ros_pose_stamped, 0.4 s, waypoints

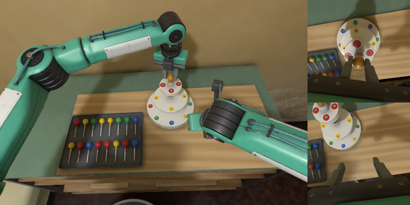R 532 -188 243, 42 14 -90, 33 -94 1, 70. L 693 -39 248, 1 -1 -100, 0 -100 1, 28. Base. Camera 246 -153 763, 51 22 -83, 31 -95 -7
right_pose: {position: {x: 0.5320, y: -0.1882, z: 0.2435}, orientation: {x: -0.960, y: -0.166, z: -0.224, w: 0.035}}
right_gripper: {position: 0.0702}
left_pose: {position: {x: 0.6933, y: -0.0392, z: 0.2477}, orientation: {x: 1.000, y: 0.002, z: 0.005, w: 0.003}}
left_gripper: {position: 0.0282}
base: {forward: 0.0000, left: 0.0000, turn_left: 0.000}

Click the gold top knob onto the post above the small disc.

right_pose: {position: {x: 0.5317, y: -0.1874, z: 0.2438}, orientation: {x: -0.960, y: -0.166, z: -0.224, w: 0.034}}
left_pose: {position: {x: 0.6964, y: -0.0399, z: 0.2438}, orientation: {x: 1.000, y: 0.003, z: -0.001, w: -0.002}}
left_gripper: {position: 0.0001}
base: {forward: -0.0003, left: 0.0001, turn_left: 0.001}
